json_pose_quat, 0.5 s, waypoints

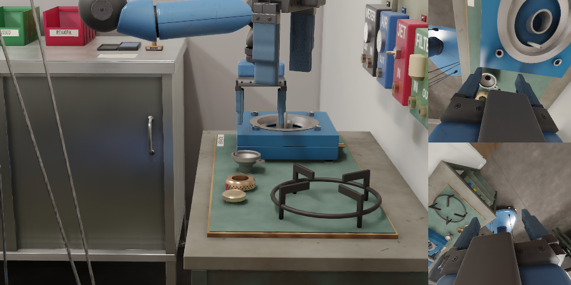R 650 -94 321, 0 0 -100, 0 -100 0, 94. L 374 422 110, 0 1 -100, 90 44 1, 75. Base. Camera 1000 -900 475, -47 84 -28, 87 49 0
{"right": {"position": [0.650, -0.094, 0.321], "rotation": [0.000, 1.000, 0.000, 0.000], "gripper": 0.094}, "left": {"position": [0.374, 0.422, 0.110], "rotation": [0.001, -0.530, -0.848, -0.004], "gripper": 0.075}, "base": [0.000, 0.000, 0.000]}

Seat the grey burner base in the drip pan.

{"right": {"position": [0.650, -0.093, 0.321]}, "left": {"position": [0.374, 0.356, 0.081], "rotation": [0.001, -0.404, -0.915, -0.001]}}
